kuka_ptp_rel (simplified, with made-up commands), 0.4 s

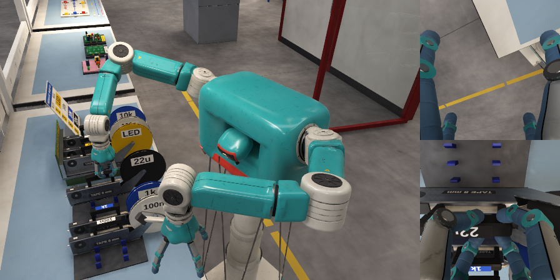R joints 98 70 -113 104 -77 60 112, 449 -332 1024, 0 0 -100, -41 91 0, 22, tips 0 -18 122, 19 0 122, 0 17 122, -17 0 123. L joints 97 56 -81 88 -74 90 -38, 502 221 1171, 0 0 -100, 0 -100 0, 126, tips 0 73 123, 73 0 123, 0 -73 123, -73 0 123. Torso joints 556. Base. Camera 785 644 1848, -54 -62 -57, -77 64 2

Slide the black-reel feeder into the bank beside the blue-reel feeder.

R: PTP_REL {A1 10.40, A2 5.03, A3 2.53, A4 1.60, A5 7.50, A6 10.81, A7 -2.34}
R: GRIP(7.6)
